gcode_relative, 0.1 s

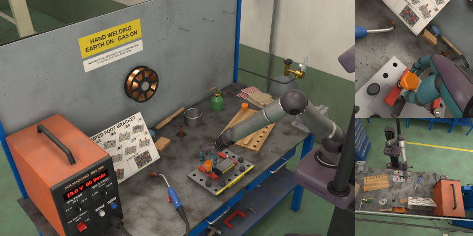R 508 334 107, -2 -1 -100, 99 16 -2, 46, tips 15 16 124, 24 77 125, 6 77 125, -10 41 66, -21 39 60. Base. Camera -437 1335 1332, 63 -54 -57, -67 -74 -5

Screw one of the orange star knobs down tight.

G91 G1 X-0.3 Y0.3 Z-0.3 A0.1 B0.1 C5.8 S45.8
